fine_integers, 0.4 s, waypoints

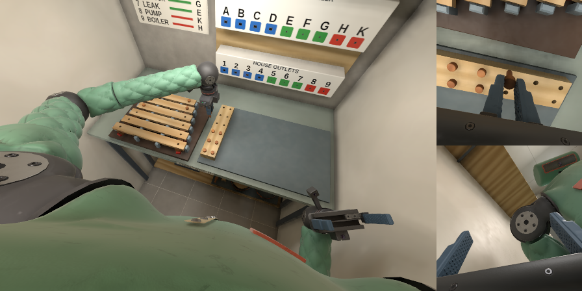R 270 -245 1220, -19 5 98, -39 91 -12, 110. L 673 247 990, 0 0 -100, 100 -1 0, 16. Base. Camera 123 23 1630, 50 16 -85, 31 -95 0
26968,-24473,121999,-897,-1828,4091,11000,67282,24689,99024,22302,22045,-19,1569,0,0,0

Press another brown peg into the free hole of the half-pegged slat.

26996,-24463,122000,-896,-1830,4093,11000,65792,37752,98160,22317,22054,-1,19,-2,-1,-3
